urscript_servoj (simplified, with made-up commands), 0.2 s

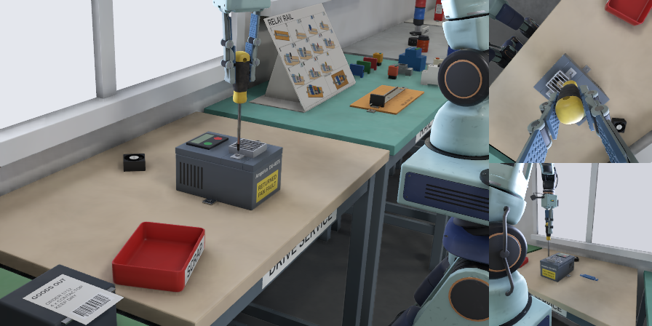R joints 9 15 42 98 -10 72 -116, 430 198 280, 0 0 -100, 48 88 0, 30. Torso joints 380. Base. Camera -253 1296 593, 48 -80 -36, -85 -53 3
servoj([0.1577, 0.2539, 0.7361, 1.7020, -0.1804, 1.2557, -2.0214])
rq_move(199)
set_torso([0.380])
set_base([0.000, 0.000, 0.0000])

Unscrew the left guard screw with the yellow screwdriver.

servoj([0.0906, 0.2386, 0.6516, 1.7070, -0.1530, 1.2492, -1.5294])
rq_move(214)
